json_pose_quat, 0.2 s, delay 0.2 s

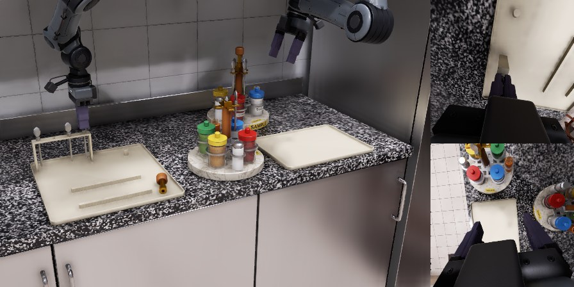R 269 -165 1147, -3 37 -93, 100 9 0, 80. L 410 447 969, 0 0 -100, -100 -5 0, 6. Base. Camera -1056 720 1522, 83 -41 -39, -44 -90 1
{"right": {"position": [0.269, -0.165, 1.147], "rotation": [0.138, -0.663, -0.724, -0.129], "gripper": 0.080}, "left": {"position": [0.410, 0.447, 0.969], "rotation": [0.001, 0.723, -0.690, -0.002], "gripper": 0.006}, "base": [0.000, 0.000, 0.000]}

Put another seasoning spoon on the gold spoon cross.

{"left": {"gripper": 0.000}}
